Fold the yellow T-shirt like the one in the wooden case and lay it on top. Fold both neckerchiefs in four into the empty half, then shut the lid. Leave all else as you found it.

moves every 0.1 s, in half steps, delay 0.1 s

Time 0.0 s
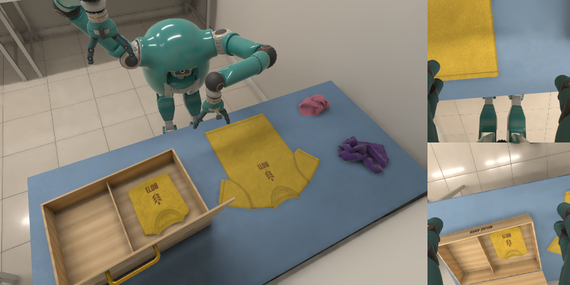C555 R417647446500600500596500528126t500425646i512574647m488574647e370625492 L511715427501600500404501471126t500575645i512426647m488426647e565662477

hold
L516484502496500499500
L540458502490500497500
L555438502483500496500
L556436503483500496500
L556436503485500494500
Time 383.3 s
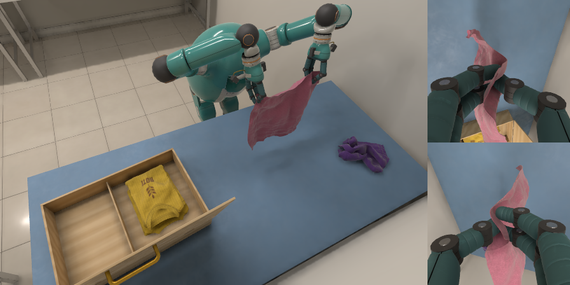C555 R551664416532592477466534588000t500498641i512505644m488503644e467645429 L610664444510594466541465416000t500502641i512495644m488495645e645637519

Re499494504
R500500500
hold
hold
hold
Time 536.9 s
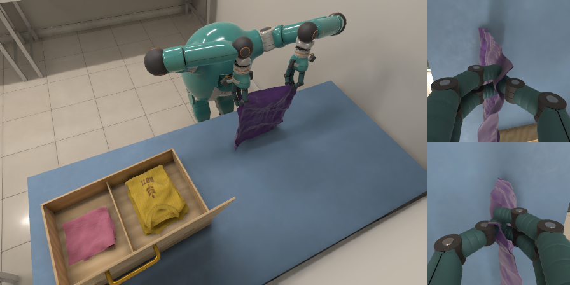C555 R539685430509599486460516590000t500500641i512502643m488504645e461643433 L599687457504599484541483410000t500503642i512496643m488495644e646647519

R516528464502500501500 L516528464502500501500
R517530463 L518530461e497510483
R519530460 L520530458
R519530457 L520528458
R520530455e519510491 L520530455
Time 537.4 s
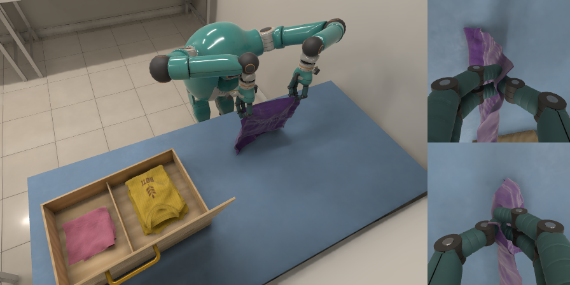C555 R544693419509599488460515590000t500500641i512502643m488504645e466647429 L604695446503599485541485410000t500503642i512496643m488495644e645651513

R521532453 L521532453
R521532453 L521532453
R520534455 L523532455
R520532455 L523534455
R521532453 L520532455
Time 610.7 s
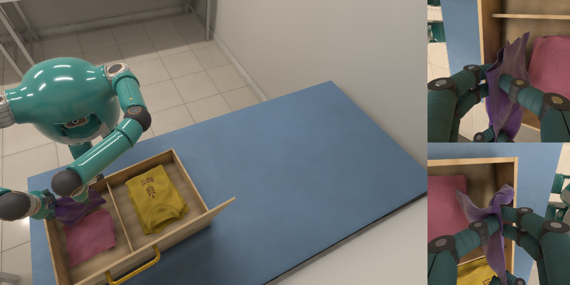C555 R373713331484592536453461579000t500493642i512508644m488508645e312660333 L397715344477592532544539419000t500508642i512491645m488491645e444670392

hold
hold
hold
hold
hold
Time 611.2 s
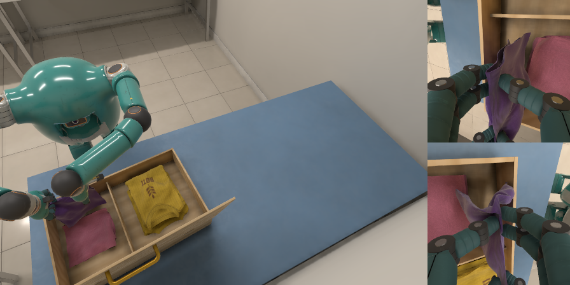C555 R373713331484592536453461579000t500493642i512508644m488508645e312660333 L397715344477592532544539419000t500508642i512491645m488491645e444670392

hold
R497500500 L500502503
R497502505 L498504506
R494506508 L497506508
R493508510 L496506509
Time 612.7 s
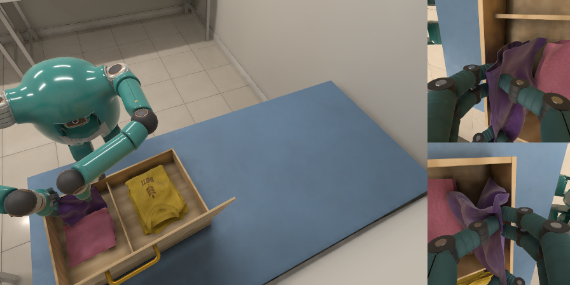C555 R371723336484592536453461579000t500493642i512508644m488508645e307664332 L394726349477592532544539419000t500508642i512491645m488491645e449675393

R513508472 L516506474
R514506470 L517504473
R514504470498500499500 L517502473498500499500
R515500472497500498500 L517500473497500498500
R514498473496500499500 L517498473497500498500
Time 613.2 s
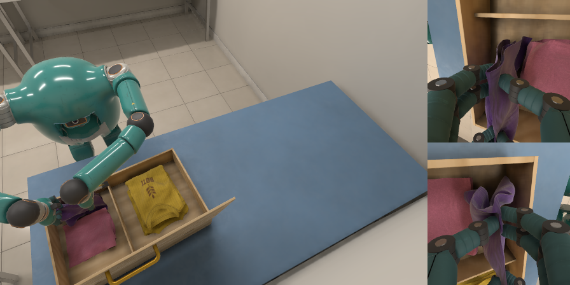C555 R375725329485592535453462580000t500493642i512508644m488508645e313666331 L398727342477592531544538419000t500508642i512491645m488491645e445677391

R513498472494500498500 L516498474497500498500
R511498474 L517498476495500497500
R512498477497500498500 L516498477495500497500
R512500477494500498500 L515498479495500497500e486488495
R511500478494500498500 L514500480495500497500
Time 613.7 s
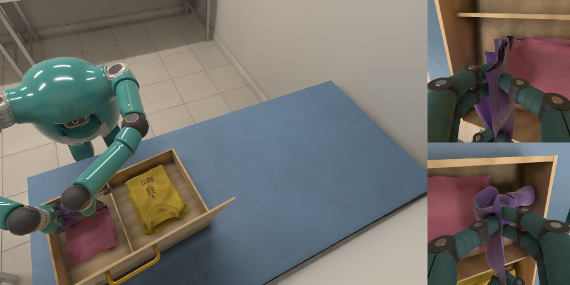C555 R379725322486594532452466581000t500493642i512508644m488508645e317667332 L402727335479594528545534417000t500508642i512491645m488491645e440676389

R508498479495500497500 L513498482494500498500
R507498480 L510498483
R507498483496500499500e508492506 L510498485497498498500
R505498486496500499500 L509500487
R505496489 L510498490497500498500
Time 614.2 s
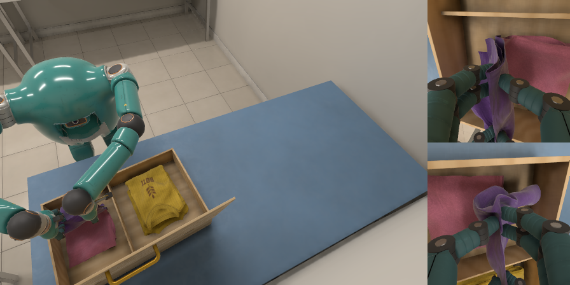C555 R381725318488595529452469582000t500493642i512508644m488508645e320667332 L405727331480595525546531417000t500508642i512491645m488491645e438676388

R501500491498500499500 L506498492
hold
R500500497
hold
hold
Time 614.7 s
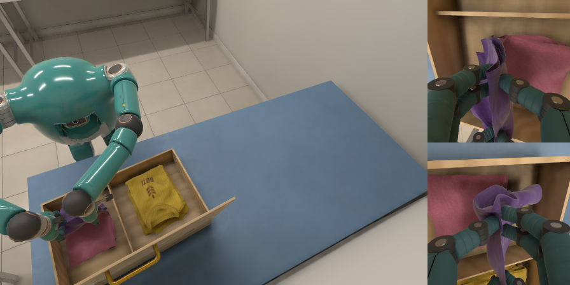C555 R382725317489595528451470582000t500493642i512508644m488508645e321667332 L405727330481595524545530416000t500508642i512491645m488491645e437676388

R500502497 L504502498498500499500
R501506496498502499500 L505508496
R502512494496502499500 L505512496497500498500
R501514491494500498500 L505514493495498497500
R503518490495500497500 L506518492495498497500
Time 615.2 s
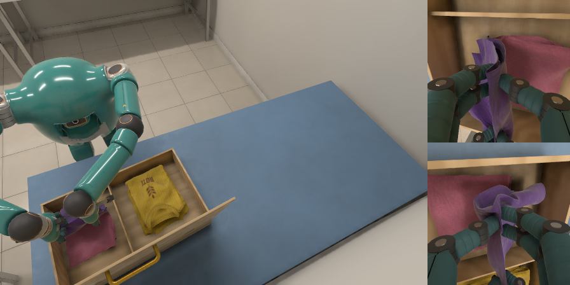C555 R382728315490596526452473583000t500493642i512508644m488508645e321668332 L406729329482596521546527416000t500508642i512491645m488491645e437677388

R504520488495500497500 L507520490495500497500
R504524488494500498500 L508524489495500497500
R505526486494500498500 L509524487495500497500
R506526485495500497500 L510526485495500497500
R507526483493500495500 L512528484493498495500
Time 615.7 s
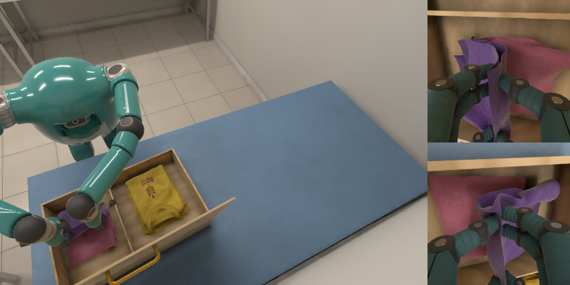C555 R384734312492597522451478584000t500493642i512508644m488508645e321671331 L408736325485597517547522414000t500508642i512491645m488491645e437680387

R507526483492500497500 L512528484493498495500
R507528483494500498500 L512526484494500498500
R507526483495502497500 L512526484494500498500
R507524483495502497500 L512526484495500497500
R507522483495500497500 L510522485495500497500
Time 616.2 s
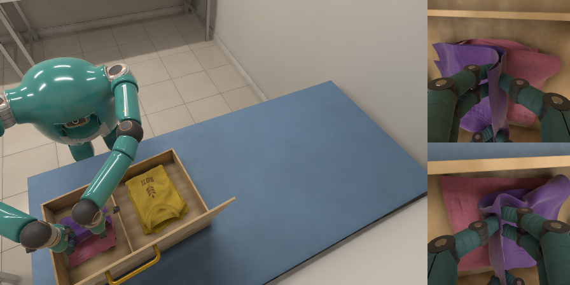C555 R387741308495598517451483585000t500493642i512508644m488508645e323674331 L410744321487598512547517414000t500508642i512491645m488491645e435684386

R506520485 L511520488495498497500
R505518486496500499500 L511518488
R504514488496500499500 L510516490497500498500
R503510490497500498500 L506512492
R501508491 L506508495
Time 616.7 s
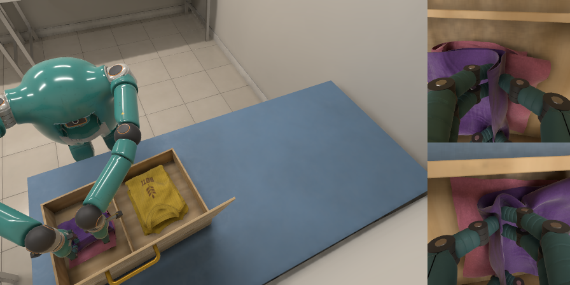C555 R389746305497599514450486586000t500493642i512508644m488508645e325677331 L412748318489599509548514413000t500508642i512491645m488491645e433687385

hold
L504500498
hold
hold
R498498496497502500500t500520488i500483492m500482491 L504498498497500498500t500479488i500519491m500518491
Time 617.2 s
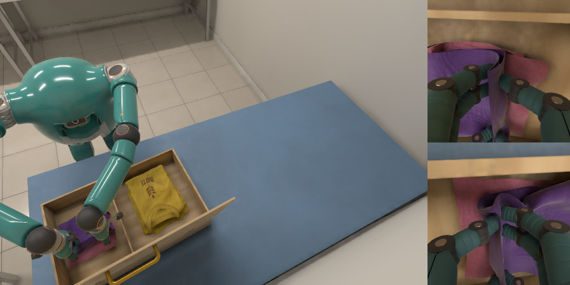C555 R389747304497599514450487586000t500493642i512508644m488508645e325678331 L412749317489599509548514413000t500508642i512491645m488491645e432687385

R499498494496502499500t500519490i500485493m500484492 L505496496t500482491i500516493m500515493
R500496493495500497500t500513494i500489496m500488495 L505496496495498497500t500488494i500511495m500511495
R500496493495500497500t500501500i500499500m500498499 L503496495t500490495i500509496m500509496
R500496493t500493503i500505502m500505502 L505496496497500498500t500494498i500506498m500506498
R500496493497500498500t500490503i500508502m500508502 L506496495495500497500t500503501i500499500m500498500
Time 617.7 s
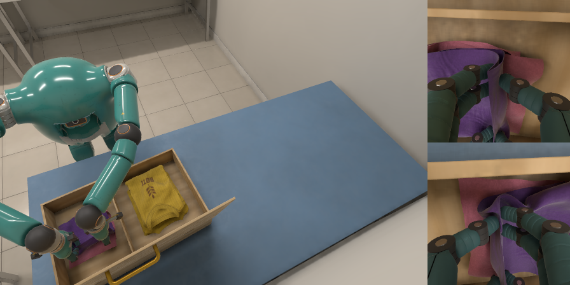C555 R389747303499599510451490586001t500491644i512509645m488509645e324677331 L413749316491599506548510413000t500508643i512491645m488491645e434686386

R503496495495500497500t500489502i500509501m500509501 L506496495t500509502i500494501m500493501
R504496498495500497500t500493501i500506501m500505501 L501496496496500499500t500509502i500493501m500493501e504488501
R502498497497500498500i500504500m500504500 L501496496494500498500t500509502i500492501m500492501
R503498495497500498500t500497500i500504500m500504500 L503498495
R503498495496500499500 L503500495497500498500t500505500i500495500m500495500
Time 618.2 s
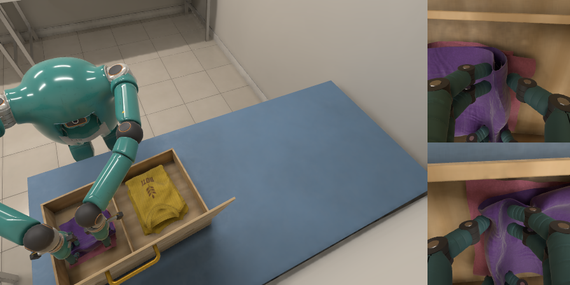C555 R390746301501600507450495587021t500480646i512519647m488518647e323676331 L414748315493600502549505413019t500519646i512483647m488482646e435684386

R503498495494500498500i500502500 L502498494495500497500t500503500
R503498495493500495500 L502496494493498495500
R502496494492500494500m500501500 L503496495491498496500t500501500
R505494493490500493500 L503494495491500496500
R505494493489502495500 L505494493491500496500
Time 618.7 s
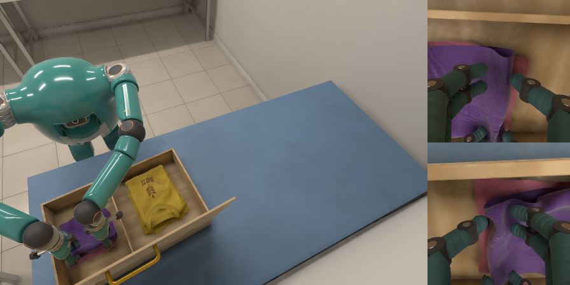C555 R391745300505600500450503587025t500478646i512520647m488521647e321675330 L415747313497600495549497413025t500522645i512480647m488479646e438683387

R503496492491502496500 L503496492490500493500
R505496493492500494500 L503496492490500493500
R505494493493500495500 L506494492493498495500
R503492492495500497500 L506492492494498498500
R504492491495500497500 L504492491
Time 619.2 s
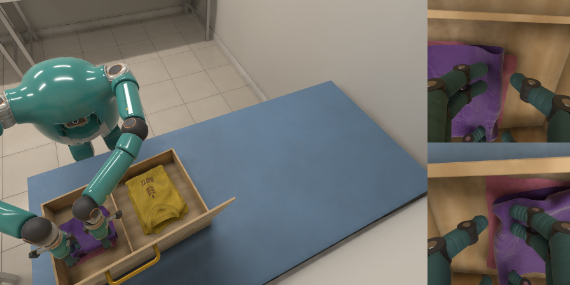C555 R392744298509599492451511587025t500478646i512520647m488521647e319673330 L416745311501599488550489414025t500522645i512479647m488479646e440681388

R504492491 L506492492497500498500
R504492491496500499500 L504492491497500498500
R506490492496500499500t500498500i500502500m500502500 L506490492497500498500t500502500i500498500m500498500
R505478493 L502478494
R502466497t500497500i500503500m500503500 L502466497t500503500i500497500m500497500
